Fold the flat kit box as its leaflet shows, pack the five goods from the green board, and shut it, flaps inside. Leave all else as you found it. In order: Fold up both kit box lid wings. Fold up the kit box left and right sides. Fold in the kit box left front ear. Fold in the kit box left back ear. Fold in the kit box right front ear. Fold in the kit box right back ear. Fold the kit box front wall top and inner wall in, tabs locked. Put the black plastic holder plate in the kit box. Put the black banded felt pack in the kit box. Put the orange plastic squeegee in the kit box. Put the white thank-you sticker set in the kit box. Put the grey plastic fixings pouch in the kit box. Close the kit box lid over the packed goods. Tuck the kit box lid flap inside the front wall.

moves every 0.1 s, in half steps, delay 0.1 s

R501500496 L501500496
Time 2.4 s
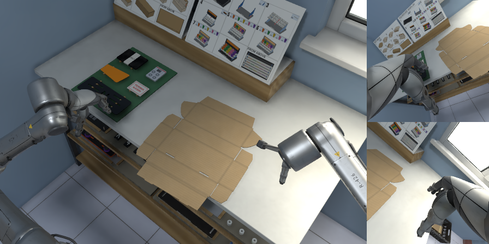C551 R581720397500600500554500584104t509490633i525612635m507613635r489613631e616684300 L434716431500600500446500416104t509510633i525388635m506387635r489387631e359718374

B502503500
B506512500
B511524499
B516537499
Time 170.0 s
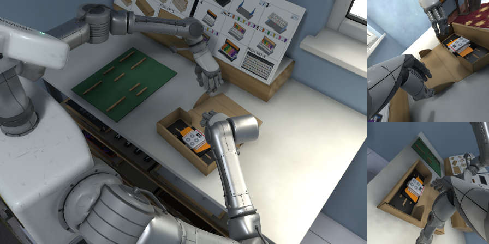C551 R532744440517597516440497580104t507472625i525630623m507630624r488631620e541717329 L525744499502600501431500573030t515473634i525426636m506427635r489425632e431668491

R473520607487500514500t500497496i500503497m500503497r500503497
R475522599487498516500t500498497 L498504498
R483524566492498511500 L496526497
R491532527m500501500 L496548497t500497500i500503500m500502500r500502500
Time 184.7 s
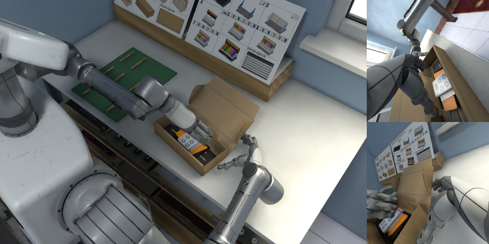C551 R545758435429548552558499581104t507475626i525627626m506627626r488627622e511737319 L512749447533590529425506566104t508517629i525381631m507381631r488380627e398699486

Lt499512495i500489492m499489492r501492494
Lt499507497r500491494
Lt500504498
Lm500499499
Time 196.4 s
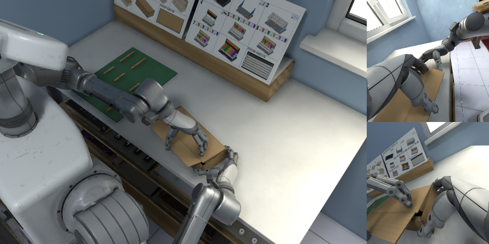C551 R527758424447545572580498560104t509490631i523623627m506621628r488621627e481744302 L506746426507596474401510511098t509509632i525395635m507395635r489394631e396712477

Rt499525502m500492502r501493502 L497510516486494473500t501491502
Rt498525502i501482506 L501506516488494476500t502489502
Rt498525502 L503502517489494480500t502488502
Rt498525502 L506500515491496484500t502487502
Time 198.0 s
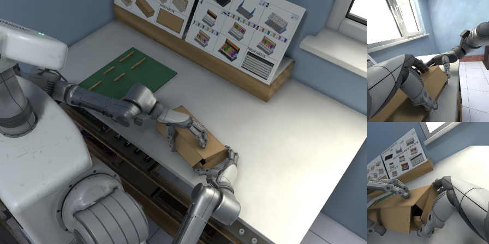C551 R527758424447545572580498560104t509491631i523623627m506621629r488621627e481744302 L508747430530587462406533501091t510502634i525395635m507394635r489394631e383717471

Rt496525502 Lm499503501
Rt495525502i502481507 Lt501491501
Rt495525502 L498502500497498493500
Rt495525502 L490508500489492484500
Rt495525502i501481506 L482512501484488475500
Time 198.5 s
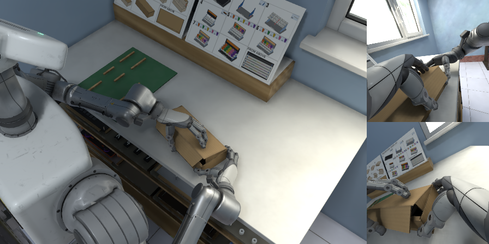C551 R527758424447544572580498560104t509490631i524624628m507621629r489621627e481744302 L508747430533586461407536499091t510501634i525395635m507394635r489394631e380720469

Rt495525502 L477512502483486469500t501493501m499503500
Rt495526502 L479512503485486469500m500501500
Rt495526502i500484505 L481512505486486473500t500497500m500499500
Rt495526502 L487508504491490480500t500499500m501498500
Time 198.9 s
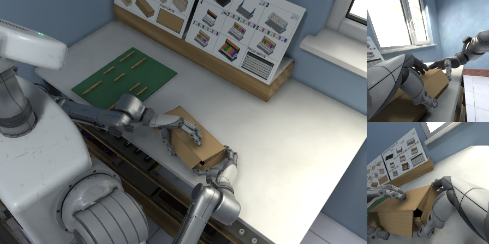C551 R527758424446545572579498561104t509490631i524622628m507620629r489620627e482744302 L504749431553572455416552486085t511497635i525395635m506397636r489394631e369727457

Rt495526502 L491504503496494489500
Rt495526502 Lt500502500
Rt495526502 Lt500503499
Rt495526502 Lt499504499
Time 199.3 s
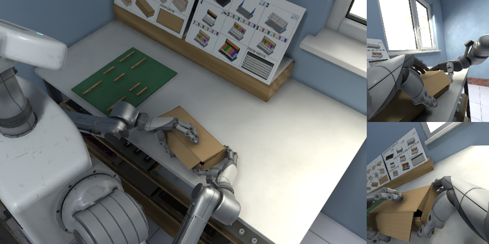C551 R527758424446545572579498561104t509490631i524622628m507620629r489620627e482744302 L503750431559567455420557481087t511498635i525395635m507395636r489394631e367728453

Rt495526502 Lt499504499
Rt495527502
Rt496527502 L500498498t500502500
Rt496526502 L507490497505506507500
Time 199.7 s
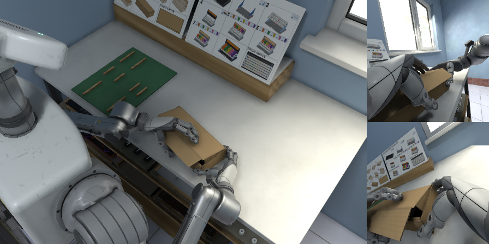C551 R527758424446545571579498561104t509490631i524622628m507620629r489620627e482744302 L503750431559567455420557481091t510502634i525395635m507395636r489394631e367728453

Rt496526502 L513480496509512516500t500501500
Rt496526502 L516472499513512517500r500501501
Rt496526502 L516470501516510515500
Rt496526502 L518470501514508513500t500498501
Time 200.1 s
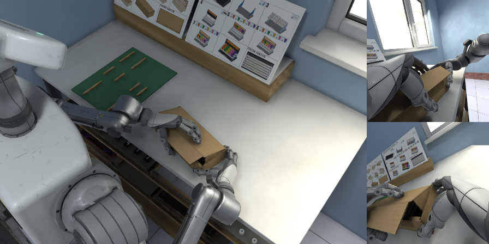C551 R527758424446545571579499561104t509490631i524622628m507620629r489620627e482744302 L505747431550575457415551490095t509506633i525395635m507394635r489394632e373724462

Rt496526502 L520470503510508512500t500497501
Rt496526502 L519474505508506510500t501495501r500500499
Rt495526502 L519480505509504508500
Rt495526502 L521490506513504506500t501494501i501502501
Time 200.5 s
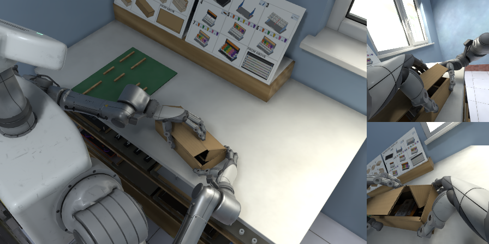C551 R527758424446545571579498561104t509490631i524622628m507620629r489621627e482744302 L508741433543582462411545496095t510505633i524393635m507395636r489395631e379720468

Rt495526502 L526498504519506509500
Rt495526502i501483506 L526504504522508514500i501504501
Rt495526502 L526506502522508516500
Rt495526502 L518508499516506513500t501494502i501509502
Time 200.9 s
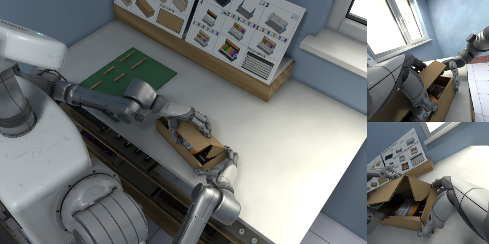C551 R527758424447545572580498560104t509490631i523623628m507621629r489621627e481744302 L512740435537588472408540504097t510505633i525388634m507395635r489395631e388716473

Rt495526502 Li501511503
Rt495526502 Lt501488502i501501500m500502500r500499500
Rt495526502 Lt501477502i500506502m500505500
Rt495526502 Lt502467500i500515503m500510500
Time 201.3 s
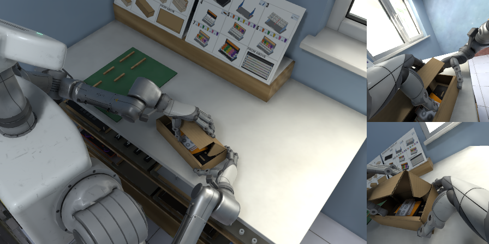C551 R527758424447545572580498560104t509490631i523623628m507621629r489621627e481744302 L514740436535590476407537506095t510501634i524385633m507394635r489394631e389716473

Rt495526502 Lt500471498i500520504m500513500
Rt495526502 L501508494t498486499i501513503m500509500
Rt495526502 Lt495501500i502508502m501506500
Rt495526502 L501512496t493510500i503504501m501503500
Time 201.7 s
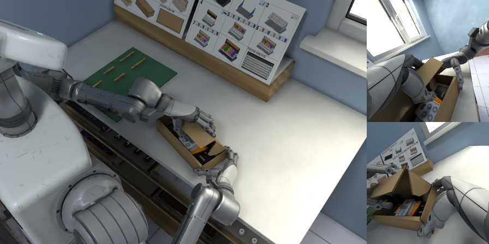C551 R527758424447545572580498560104t509490631i523623628m507621629r489621627e481744302 L514740436536590476408538506074t513481634i523386633m506395635r489394631e389717472

Rt494526502 L506516499t493511500i503503501
Rt494526502 L510522502t494508500i503502501m501502501
Rt494526502 L508526503t496505500i502501501
Rt494526502 L504528501t496500500i501504502m501502501
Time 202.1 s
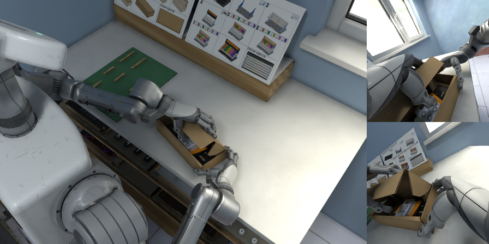C551 R527758424447544572580498560104t509490631i524623628m507621629r489621627e481744302 L515743436535591476407537506093t511497635i525383632m506393635r489394631e390717472

Rt494526502 L500526498t496493500i500510503m501506501
Rt494526502 L498524498t497485500i499517504m501510500
Rt494526502 Lt497478499i499521504m500514500
Rt494526502 L496516497t496484499i499517504m500512500
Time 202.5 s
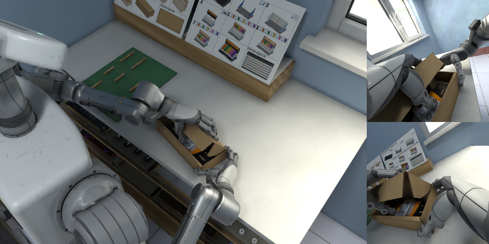C551 R527758424447544572580498560104t509490631i523623628m507621629r489621627e481744302 L516745436536590476408538507088t512492635i525383632m507393635r489394631e390718471

Rt494526502 Lt494495500i500511503m500507501
Rt494526502 Lt493504500i500506502m501504501
Rt494526502 Lt493507500i500504502
Rt494526502 Lt495506499i500503501m501503501
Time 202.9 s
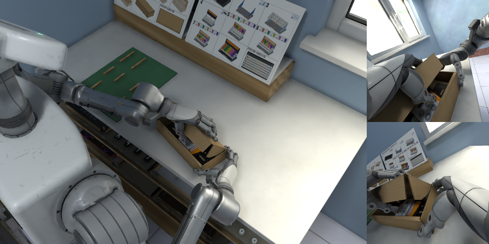C551 R527758424447544572580498560104t509490631i524623628m507621629r489621627e481744302 L516746436536590475408539507085t512489635i526384633m507393634r489394631e390718471

Rt494526502 Lt496506499i500503501m500503501
Rt493526502 Lt496503499i500504501m500504501
Rt493526502r501493502 Lt496498500i499507502m500506501
Rt493526502 L494494499497504504500t496494500i499509502m500507501
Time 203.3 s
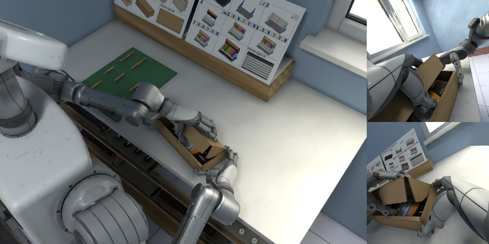C551 R527758424447544572580498560104t509490631i524623628m507621629r489621627e481744302 L516747436535591476408537507093t511497634i526384633m507392635r489394631e390718472

Rt493526502 L490480498496504501500t496493500i499509503m500508501
Rt493526502m500494501 L487472496494504499500t496493500i500509503
Rt494527502i500484505r500494502 L481470493490502496500t495496500i501506502
Rt494528502 L475478490483500493500t495500499i502502500m501502500
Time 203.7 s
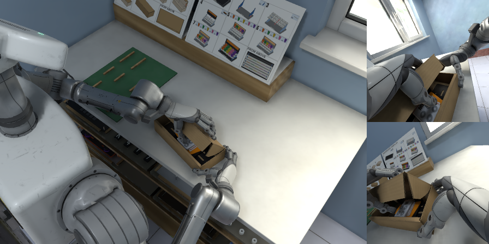C551 R526758424446544572580498561104t509489631i525621628m507620629r490620627e481744302 L514743436536589472408539506085t511492635i523387634m507396636r489394631e388716473

Rt494527502i500485505 L469486489478498488500t496503500i502500500m501501500
Rt494527502 L466494486480498488500t496504500i502498500m501500500
Rt494527502 L467498482485500491500t498499499i500502502m500506500r500501500
Rt494527502 L471502479494502499500t498494499i499506503m500508500r500505500
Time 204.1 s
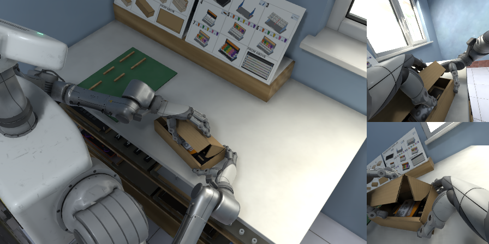C551 R526758424446545572579498561104t509489631i525622628m507620629r489620627e481744302 L509740434543582462411546498089t511496635i526386634m507395635r489394631e378719469

Rt494527502 L476504476501504506500t498490499i499509503m500510500
Rt494527502 L486506473509506516500t497494500i500505501m500505500
Rt494527502 L496508477514510523500t497497500i500501500m500505500r500503500
Rt494527502 L501506484513510520500t497499500i500497499m501504500
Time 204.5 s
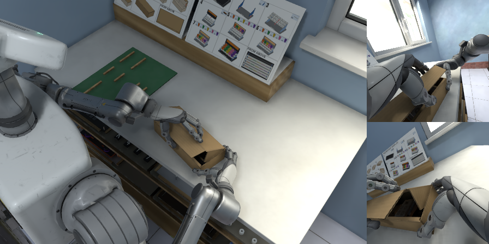C551 R527758424446545571579498561104t509489631i524622628m507620629r489620627e482744301 L505741429537585463409541501078t512491634i524395637m506399635r489399631e379718470

Rt495527502 Lt498499500i501495499
Rt495527502 Lt498498500i501494498
Rt495527502 Lt499499500i501497499m501504500
Rt495527502 Lt499499500
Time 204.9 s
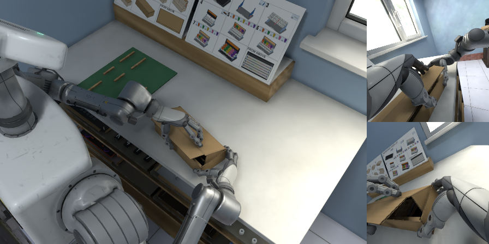C551 R527758424446545571579498561104t509489631i524622628m507620629r489620627e482744301 L504742428531589466406535505084t511494634i525391636m506398635r489401631e381717472

Rt495527502 Lt499499500m501503500
Rt495527502 L499500496t499498500
Rt495527502 L489498492499500496500t499498500i500499500
Rt495527502r500493502 L480494486499500492500t500498500
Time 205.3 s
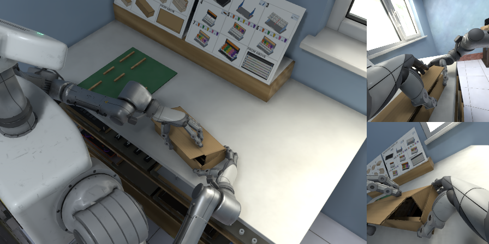C551 R527758424446545571579499561104t509489631i524622628m507620629r489620627e482744301 L504742428532588466407536505085t511495634i525390636m506399635r489401631e380717471

Rt495527502 L482494487504502499500m500503500
Rt495527502 L497494491510504512500t499508500i500504500m500496500r500495500
Rt495527502 L513496496515506521500t499509500i500502499m500493500r500494500
Rt495527502 L518498499516508523500i500503499
